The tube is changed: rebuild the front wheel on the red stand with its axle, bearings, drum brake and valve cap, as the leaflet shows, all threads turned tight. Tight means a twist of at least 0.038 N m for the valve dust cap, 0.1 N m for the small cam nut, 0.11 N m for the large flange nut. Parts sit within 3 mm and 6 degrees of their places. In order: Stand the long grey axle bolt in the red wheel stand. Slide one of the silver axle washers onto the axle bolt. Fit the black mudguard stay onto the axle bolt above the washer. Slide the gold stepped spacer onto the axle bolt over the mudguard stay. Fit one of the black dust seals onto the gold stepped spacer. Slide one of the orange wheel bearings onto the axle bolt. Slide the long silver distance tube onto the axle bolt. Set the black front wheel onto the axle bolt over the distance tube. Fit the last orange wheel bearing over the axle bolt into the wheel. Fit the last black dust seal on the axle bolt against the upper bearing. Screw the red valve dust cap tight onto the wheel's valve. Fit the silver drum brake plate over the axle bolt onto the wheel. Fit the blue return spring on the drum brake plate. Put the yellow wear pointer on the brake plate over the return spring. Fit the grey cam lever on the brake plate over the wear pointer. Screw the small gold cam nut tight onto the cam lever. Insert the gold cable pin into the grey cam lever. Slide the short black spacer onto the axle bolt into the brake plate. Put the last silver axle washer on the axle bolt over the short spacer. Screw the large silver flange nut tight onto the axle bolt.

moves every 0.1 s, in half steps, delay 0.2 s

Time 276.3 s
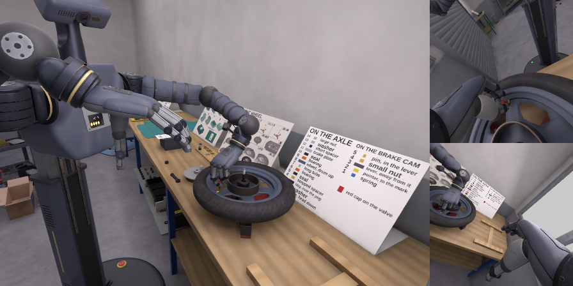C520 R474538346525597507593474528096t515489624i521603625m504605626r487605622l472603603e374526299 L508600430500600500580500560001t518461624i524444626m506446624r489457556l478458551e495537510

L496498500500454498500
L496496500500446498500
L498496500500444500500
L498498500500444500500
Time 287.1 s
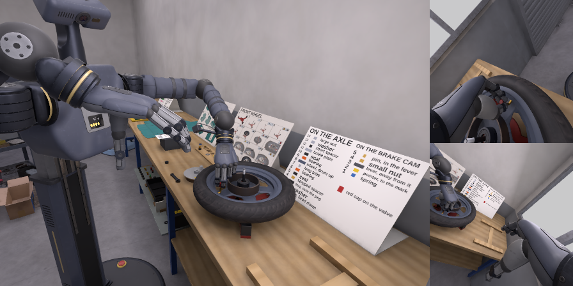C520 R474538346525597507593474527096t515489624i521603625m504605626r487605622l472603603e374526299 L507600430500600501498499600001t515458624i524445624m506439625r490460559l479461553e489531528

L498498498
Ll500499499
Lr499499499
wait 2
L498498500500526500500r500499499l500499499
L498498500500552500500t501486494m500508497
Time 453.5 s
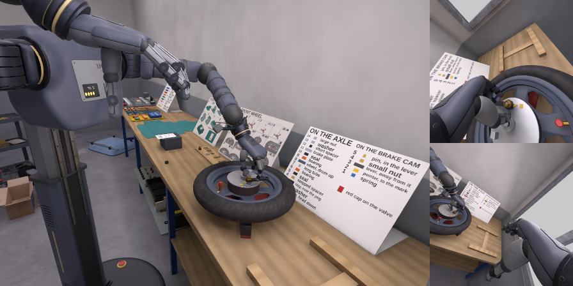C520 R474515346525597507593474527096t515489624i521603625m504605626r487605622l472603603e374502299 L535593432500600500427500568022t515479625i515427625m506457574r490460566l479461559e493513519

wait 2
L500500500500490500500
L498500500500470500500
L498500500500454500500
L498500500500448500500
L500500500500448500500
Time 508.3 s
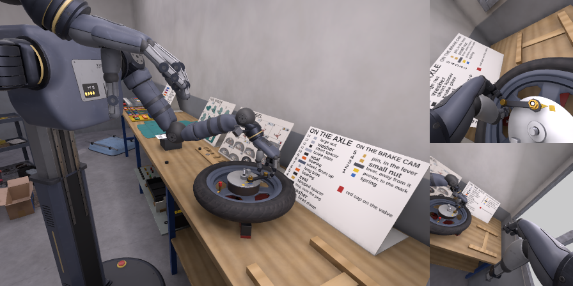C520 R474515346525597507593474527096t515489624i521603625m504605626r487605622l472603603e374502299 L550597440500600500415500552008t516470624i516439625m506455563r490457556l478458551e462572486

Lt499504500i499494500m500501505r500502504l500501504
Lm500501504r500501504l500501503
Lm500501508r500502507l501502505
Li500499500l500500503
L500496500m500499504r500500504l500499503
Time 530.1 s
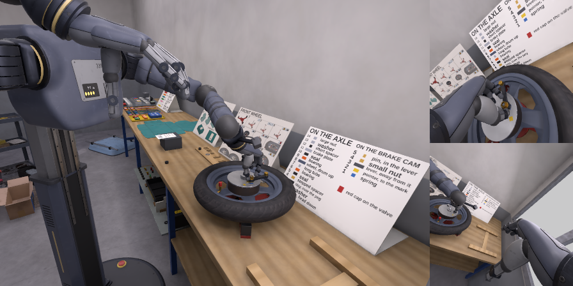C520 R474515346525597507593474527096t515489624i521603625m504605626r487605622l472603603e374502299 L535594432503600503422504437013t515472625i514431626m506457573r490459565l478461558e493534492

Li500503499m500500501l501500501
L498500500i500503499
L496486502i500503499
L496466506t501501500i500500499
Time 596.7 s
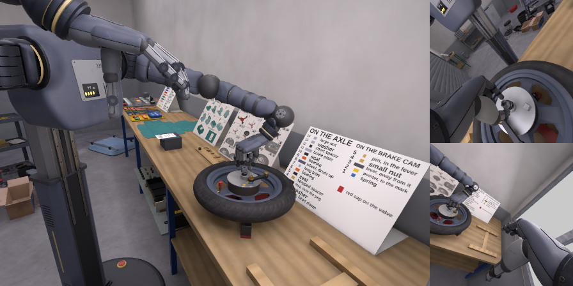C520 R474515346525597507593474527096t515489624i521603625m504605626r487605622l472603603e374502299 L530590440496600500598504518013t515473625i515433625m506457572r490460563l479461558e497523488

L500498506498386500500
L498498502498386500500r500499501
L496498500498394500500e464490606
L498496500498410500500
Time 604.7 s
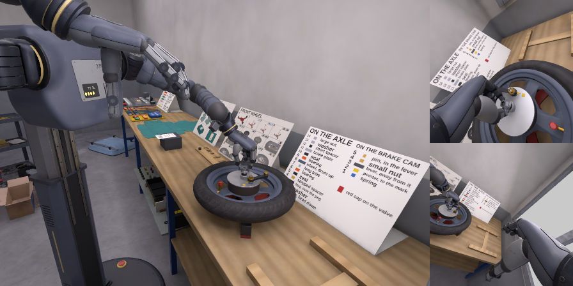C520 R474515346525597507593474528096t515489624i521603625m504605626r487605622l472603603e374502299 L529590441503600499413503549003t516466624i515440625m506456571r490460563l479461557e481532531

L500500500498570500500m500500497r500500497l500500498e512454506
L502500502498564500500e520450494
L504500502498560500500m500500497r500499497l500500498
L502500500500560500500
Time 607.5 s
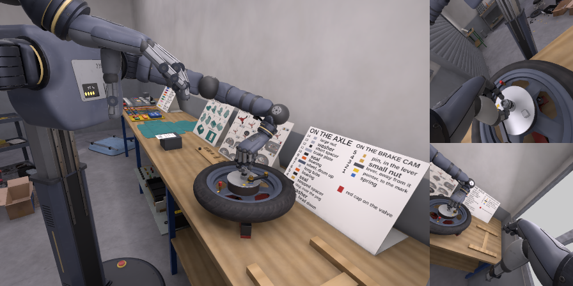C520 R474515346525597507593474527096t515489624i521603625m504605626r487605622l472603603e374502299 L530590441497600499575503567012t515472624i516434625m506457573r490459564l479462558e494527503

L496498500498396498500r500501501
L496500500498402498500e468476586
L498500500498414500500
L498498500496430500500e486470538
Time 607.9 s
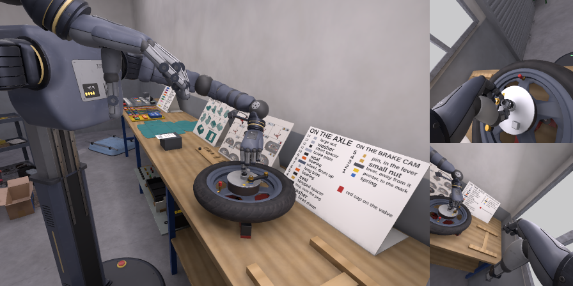C520 R474515346525597507593474527096t515489624i521603625m504605626r487605622l472603603e374502299 L530590441500600498515502599012t515472624i515434626m506457574r490460566l479462559e487524526

L498498500498440498500
L498500500500440500500e490494518
L496500498498440500500e484526514
L498500498498438500500e480548510
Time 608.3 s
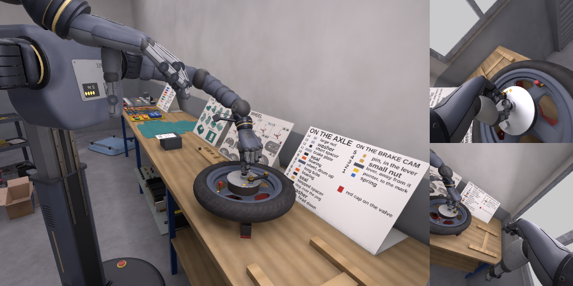C520 R474515346525597507593474527096t515489624i521603625m504605626r487605622l472603603e374502299 L530590441502600497464503593012t515472624i515434626m506457574r490460566l479462559e485520532

L500500500500436500500e480562498
L500500500502422500500e482578480
L502500500500404498500
L502500498500394498500
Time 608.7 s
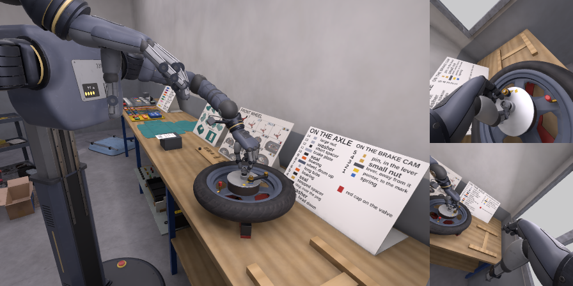C520 R474515346525597507593474527096t515489624i521603625m504605626r487605622l472603603e374502299 L530590441502600498419503559012t515472624i515434626m506457574r490460566l479462559e480533531

L502498498502394500500t500499501i500503500
L500500498502428500500t500496500i500506500
Lt500495500
L498502502502498500500t500495500i501506500
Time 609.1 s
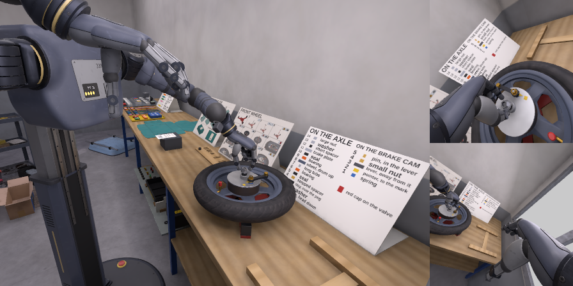C520 R474515346525597507593474527096t515489624i521603625m504605626r487605622l472603603e374502299 L530590440504600499400504494010t515471625i515437626m506457574r490460566l479462559e482544518

L498500502502506500500t500501500i501506500
L500502502502540500500t500498499i501504499
L500502500500584502500t501489497i502511496m500500498r500500498l500499499e488458568
L498502502500606502500t502481494i503516493m500500497r500500497l501499498
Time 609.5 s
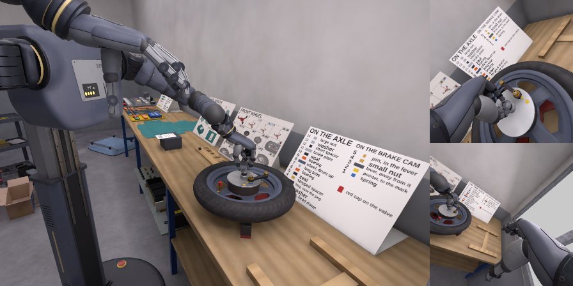C520 R474515346525597507593474528096t515489624i521603625m504605626r487605622l472603603e374502299 L530590441504600500400504498007t515470625i516440626m506457574r490460566l479462559e481543520

L498500502500610500500t501479493i503519492m500500497r500500497l501499497e500424560
L500500502498594500500i503520492m500500497r500500497e516412536
L502498502496572500500m500500497r500500497l500500498e520422514
L500498500498562502500m500500497r500500497l500500498e518440500
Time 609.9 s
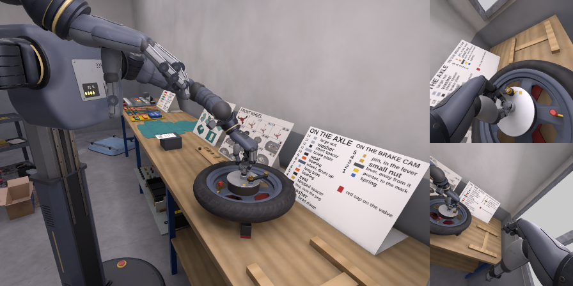C520 R474515346525597507593474527096t515489624i521603625m504605626r487605622l472603603e374502299 L530590441503600498431503572004t515467624i517441626m506456571r490460562l479460556e482527532

L502498502500558500500t503481494m500500497r500500497l500500498e516458492
L502498502498558500500
L502498502498558500500t504481493m500500497r500499497l500499498
L502500500500558500500
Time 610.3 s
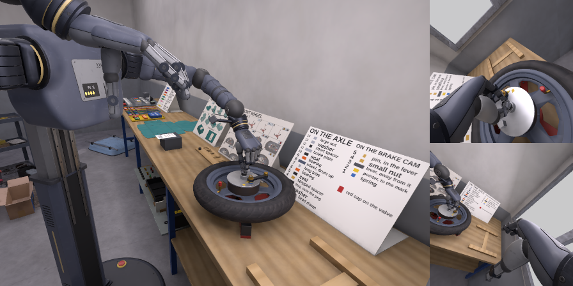C520 R474515346525597507593474527096t515489624i521603625m504605626r487605622l472603603e374502299 L530590441502600497464503593003t514467624i519441626m506456567r490460559l479460554e485519531

L500500500500562500500m500500497l500499498
L500500500500578500500
L500500500500594500500t504481493m500499498r499499499l500499499e532516422
L502500500500606500500
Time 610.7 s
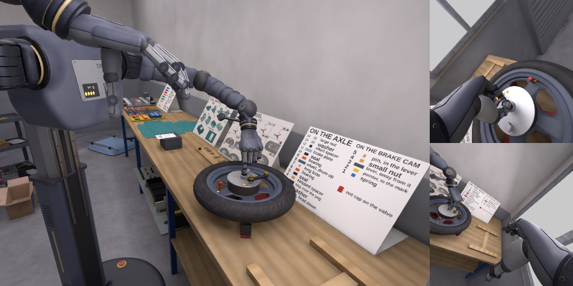C520 R474515346525597507593474527096t515489624i521603625m504605626r487605622l472603603e374502299 L530590441500600496510504599003t515467624i519441626m506456564r490459557l478459552e488524523

L502500500500612500500
L500500500502612500500t503482494r500498499
L500500500502612498500e520486362
L500500500502614498500
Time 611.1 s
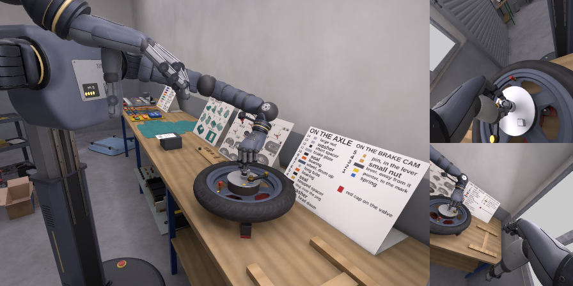C520 R474515346525597507593474527096t515489624i521603625m504605626r487605622l472603603e374502299 L530590440497600496578505562004t517467624i519441626m506455563r490458556l478458551e495526499

L500500500504610498500t502484495i500518493
L500498500504576498500t501493498i500508497
L502498502504534498500t499500500i501500500
L502500504502510498500t499501500i501498500
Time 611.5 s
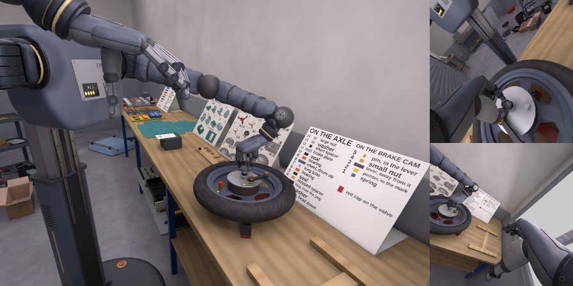C520 R474515346525597507593474527096t515489624i521603625m504605626r487605622l472603603e374502299 L529590440495600500598504483005t518468624i517441626m506455563r490457556l478458551e496523476

L502500502502504500500t499503500i501498500
L502500502t500504500i501497500
Lt499504500i499495500m500501504r500500503l500501503
Lt499502500i498496499m500502507r500502505
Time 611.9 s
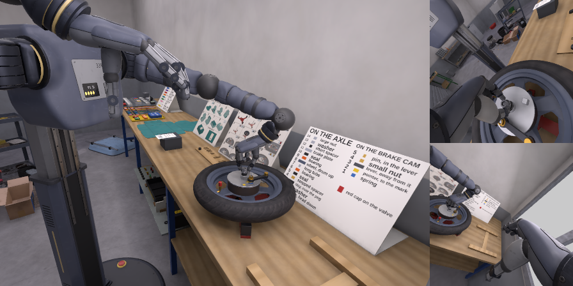C520 R474515346525597507593474528096t515489624i521603625m504605626r487605622l472603603e374502299 L530590440495600501597505478009t517470624i518437626m506455563r490457556l478458551e495523474

Lt498500500i497498499m500501508r500504505l501502506
L500500502500498500500i498500499m500500506r500502505l500501503
L498500502498462498500t499500500i499501500m500500502r500500504l500500503
L498500502498416498500m500500502r500499503l500500502e510504588
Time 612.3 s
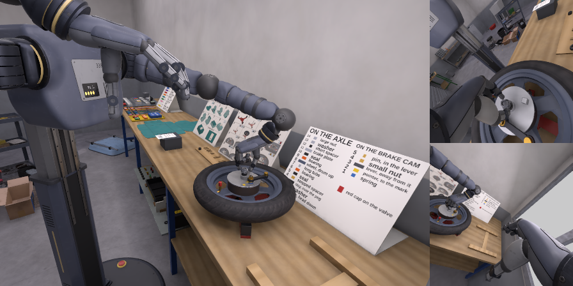C520 R474515346525597507593474527096t515489624i521603625m504605626r487605622l472603603e374502299 L530590440496600501598505478012t516472624i516433625m506457570r490460561l478460556e495523474

L500500504498392500500m500500502r500500502
L500500504498386500500r500500502l501500501
L500498504498386500500l501500501e482506638
L500496502498386500500m500499501r500500501
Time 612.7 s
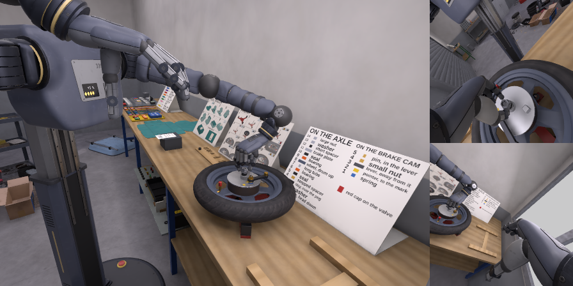C520 R474515346525597507593474527096t515489624i521603625m504605626r487605622l472603603e374502299 L530591440497600499587503548012t515472624i516434625m506457573r490460565l478460558e496525497

L498498500498388500500l500501501
L498498500498390500500e462486606
L498498500496406500500e472468580
L498498500496426500500
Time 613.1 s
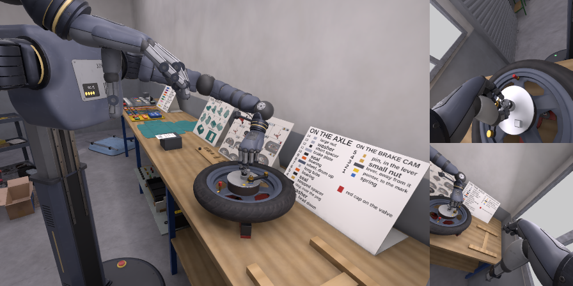C520 R474515346525597507593474527096t515489624i521603625m504605626r487605622l472603603e374502299 L530590441499600498523502597012t515472624i516434625m506456574r490460566l478461560e489524522

L498500500498438500500
L498500500500442500500
L498500500500444500500
L498498498498444500500e490504514
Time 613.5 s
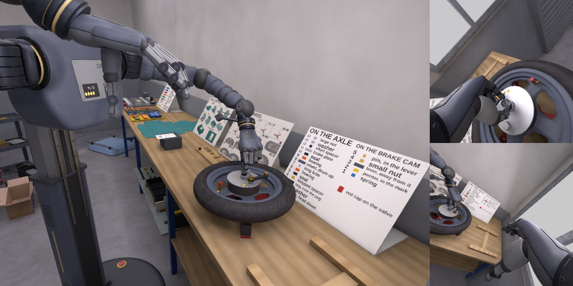C520 R474515346525597507593474527096t515489624i521603625m504605626r487605622l472603603e374502299 L530590441501600497478503597012t515472624i516434625m506456574r490460566l478461560e486517530

L498498498498444500500e484536512
L500500500500444500500e482552508
L500502500500430500500e480576494
L500500498500412498500e480596474
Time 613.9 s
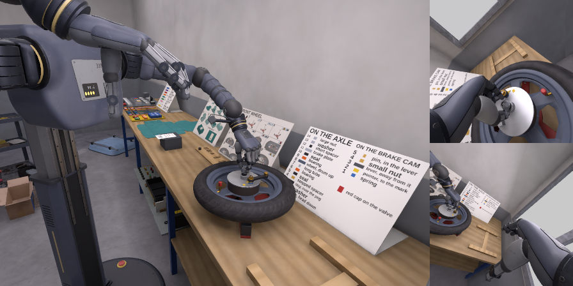C520 R474515346525597507593474527096t515489624i521603625m504605626r487605622l472603603e374502299 L529590441502600497440503580012t515472624i516434625m506456574r490460566l478461560e483523533

L502500500502396498500
L502500500502390500500
L500498498500414498500t500495500i500505500
L500500498502458498500
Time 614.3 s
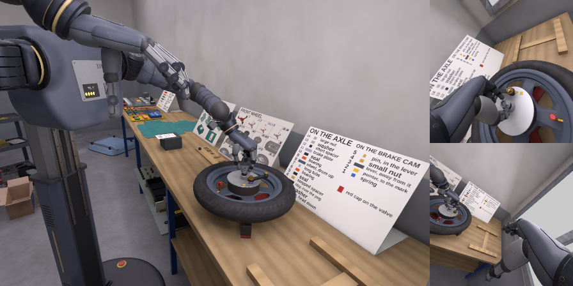C520 R474515346525597507593474527096t515489624i521603625m504605626r487605622l472603603e374502299 L530590441503600499403503524012t515472624i516434625m506456574r490460566l478461560e482540523

L500502502502492500500t500495500i500505500
Lt500501500i500505500
L498500502502528500500t500501500i501506500
L500502500502574502500t500492498i501507498m500500499r500500499
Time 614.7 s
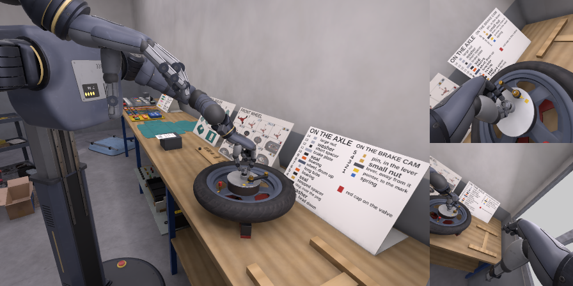C520 R474515346525597507593474527096t515489624i521603625m504605626r487605622l472603603e374502299 L530590441504600500400504496006t515469625i516438626m506456574r490460566l478461560e482542519

L500502500500600502500t501484495i502513494m500500497r500500497l501500497
L498500502498598500500t501478493i503519492e492444558
L498500502498590500500t501480493m500500497r500500497
L500500502498580500500m500500497r500500497l501499497
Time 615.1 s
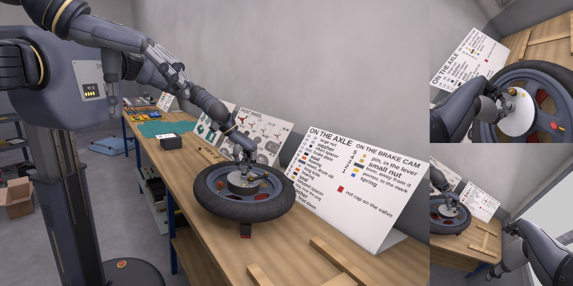C520 R474515346525597507593474527096t515489624i521603625m504605626r487605622l472603603e374502299 L530590441503600499412503548004t516467624i516440625m506456572r490460564l479461558e480534531

L500498500498570500500t501482494i504520492m500500497
L502498500498566500500m500500497r500500497l500500498
L502498500498556500500t501489497i502513496m500500499r500500499l500500499
L500498500498532500500t500498499i498502499m500500501r500500501l500500501
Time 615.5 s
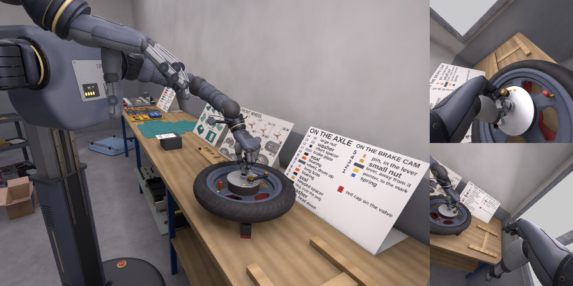C520 R474515346525597507593474527096t515489624i521603625m504605626r487605622l472603603e374502299 L530590441502600498453503588003t515466624i517440626m506456569r490460561l479460555e482527533

L500498500500514500500t500501500i498499500m500500502
Lt500502500i499497500
L500498500500502500500t501503500i500497500
L500500500t501503500i500497500
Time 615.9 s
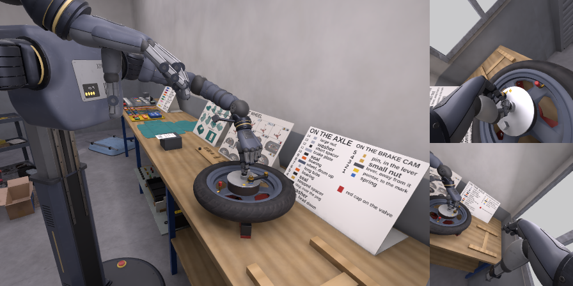C520 R474515346525597507593474527096t515489624i521603625m504605626r487605622l472603603e374502299 L530590441501600497473504596007t515468624i515438626m506456570r490460561l479460555e483527531

Lt500502500i499497500m500500501r500500501l500500501
Lm500500502r500500502l500500502
Lt500501500i500499500m500500502
L498500500500498500500t499502500m500500502r500500502l500500502
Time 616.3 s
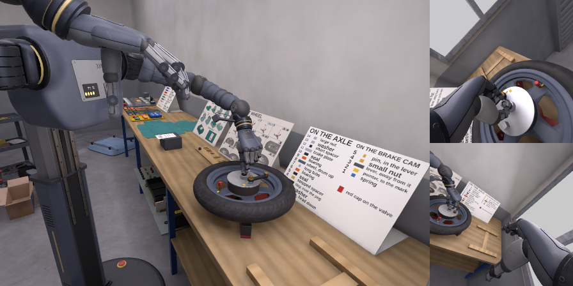C520 R474515346525597507593474527096t515489624i521603625m504605626r487605622l472603603e374502299 L530590441501600496474504596011t516471624i515434626m507456571r490460563l479460557e483527531

L498500500498490500500r500500502l500500502
L500500500498486500500m500500502r500500502e498492506
L500500500500490500500
L500500500t500495500i500506500r500500501
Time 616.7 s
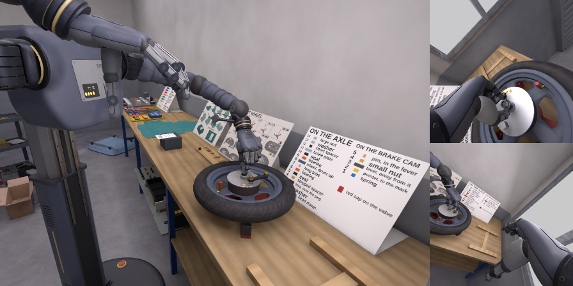C520 R474515346525597507593474528096t515489624i521603625m504605626r487605622l472603603e374502299 L530590441502600496467505594013t515473624i515434626m507456573r490460565l478460559e482527532

hold
Li500507499
Lt500496500i501507499
Lt501492498i502511497
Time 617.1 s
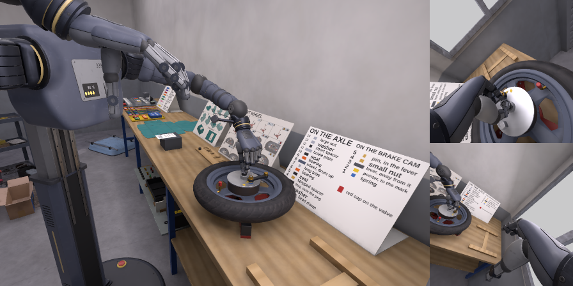C520 R474515346525597507593474527096t515489624i521603625m504605626r487605622l472603603e374502299 L530590441502600496467504594006t515469624i515439626m507456574r490460566l478460559e482526532

Lt502479492i504522491m500501497r500500497l501500498
Lt504468486i506531484m500500497
Lt504469485i507532483m500500497r500500497l501500497
L500500502500504500500t504468485i507532483m500500497r500500497
L500500502500518500500m500500497l500500498
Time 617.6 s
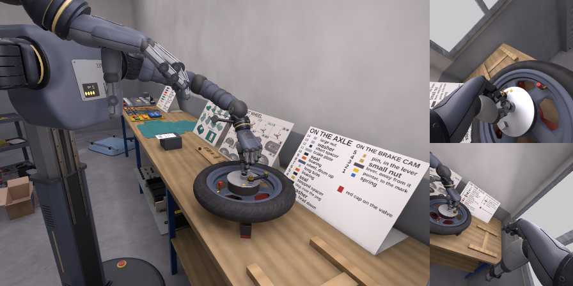C520 R474515346525597507593474527096t515489624i521603625m504605626r487605622l472603603e374502299 L530591441502600496467504594003t515467624i516441625m507456571r490460563l479460557e482526532

L500500500500528500500m500500497r500500497l500500498
L500500500500532500500m500500497r500500497l500500498
L500500502500532500500
L500500500500532500500m500500497r500499498l500499498
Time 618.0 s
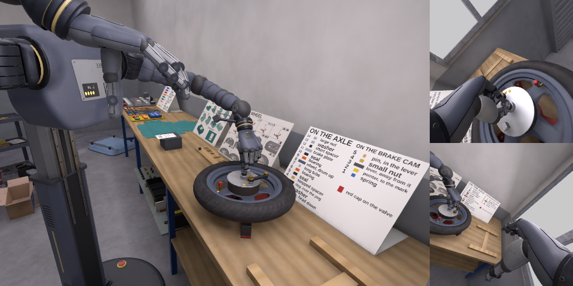C520 R474515346525597507593474527096t515489624i521603625m504605626r487605622l472603603e374502299 L530591441501600496484504599003t516466624i516441625m507456567r491460559l479460554e483527530

L500500500500528500500
L500500500m500500497r499499498l500499498
L500500500500504500500
hold
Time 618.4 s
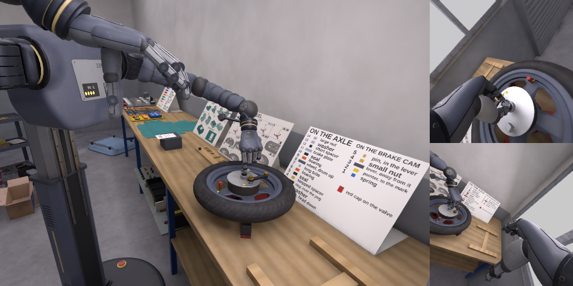C520 R474515346525597507593474527096t515489624i521603625m504605626r487605622l472603603e374502299 L530591440500600495502505600003t516466624i516441625m507456564r490459557l479459552e485529527

Lm500499499r500498499l500499499
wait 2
L500500500500514500500
L500500500500528500500
L500500500500532500500
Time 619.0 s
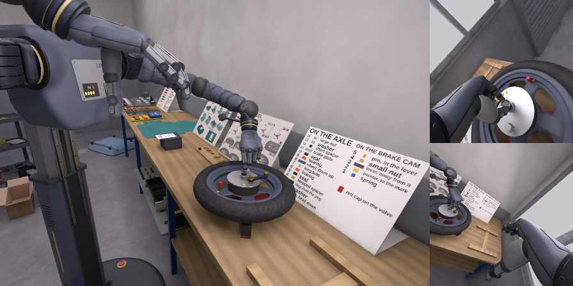C520 R474515346525597507593474527096t515489624i521603625m504605626r487605622l472603603e374502299 L530591441500600495504505600003t516466624i516441625m507455562r490457556l478458550e485529526

L500500500500532500500
L500500500502532500500
L500500500502532500500e516496468
L500500500500534500500
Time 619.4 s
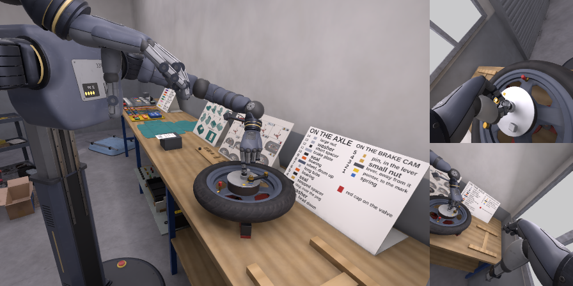C520 R474515346525597507593474527096t515489624i521603625m504605626r487605622l472603603e374502299 L530591440499600495528505596003t516466624i516441625m507455562r490457556l478458550e487531520

L500500500500530500500
L500500500500518500500
hold
hold
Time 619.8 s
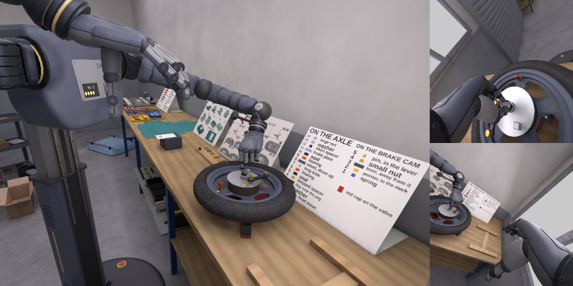C520 R474515346525597507593474527096t515489624i521603625m504605626r487605622l472603603e374502299 L530591440498600496549505587003t516466624i516441625m507455562r490457556l478458550e490530514

L500500502500514500500
L500500500500528500500
L500500500502532500500
L500500500502530500500
